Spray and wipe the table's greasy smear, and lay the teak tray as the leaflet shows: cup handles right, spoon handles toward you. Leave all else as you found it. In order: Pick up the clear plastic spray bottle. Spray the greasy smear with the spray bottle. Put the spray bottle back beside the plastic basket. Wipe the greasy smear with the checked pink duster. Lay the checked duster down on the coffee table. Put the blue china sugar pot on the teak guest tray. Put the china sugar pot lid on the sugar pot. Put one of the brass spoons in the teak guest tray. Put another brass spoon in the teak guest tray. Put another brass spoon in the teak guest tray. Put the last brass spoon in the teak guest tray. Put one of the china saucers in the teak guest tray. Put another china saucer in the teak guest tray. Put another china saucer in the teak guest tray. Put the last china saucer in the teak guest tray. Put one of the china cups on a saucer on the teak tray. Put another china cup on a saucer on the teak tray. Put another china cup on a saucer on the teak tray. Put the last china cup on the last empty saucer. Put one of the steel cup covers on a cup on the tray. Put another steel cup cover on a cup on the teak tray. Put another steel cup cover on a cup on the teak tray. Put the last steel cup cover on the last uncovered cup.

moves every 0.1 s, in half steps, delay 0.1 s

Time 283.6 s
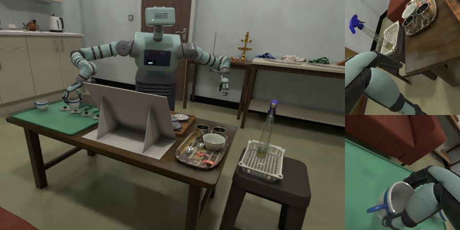C520 R370599535500600499420500440053t513506605i518571606m503571605e347545612 L588584583500600500490500599081t513511603i518411604m503411605e603555677

R575494511500460500500
R577496512500458498500
R577498512500458498500
R577498512500458500500
R577496512500458500500
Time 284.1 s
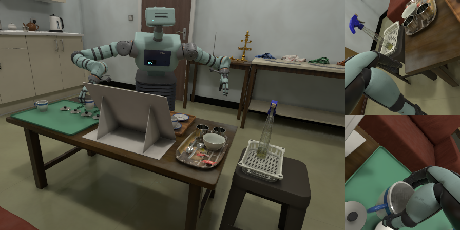C520 R391598537499600500449499414053t513506605i518571606m503571605e349548610 L588584583500600500490500599081t513511603i518411604m503411605e603555677

R577496512500460498500
R577498512500460498500
R578496510500458498500
R578496510500458498500
R577498512500458498500
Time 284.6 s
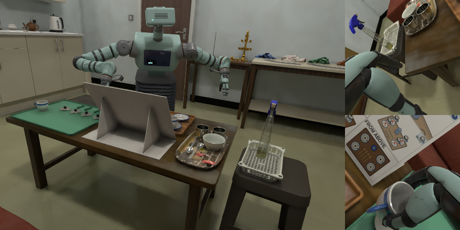C520 R413598540500600500486500401053t513506605i518571606m503571605e353555606 L588584583500600500490500599081t513511603i518411604m503411605e603555677

R577496512500458500500
R577496512500460500500
R577496512500460498500
R577496512500458498500
R575496511500458498500
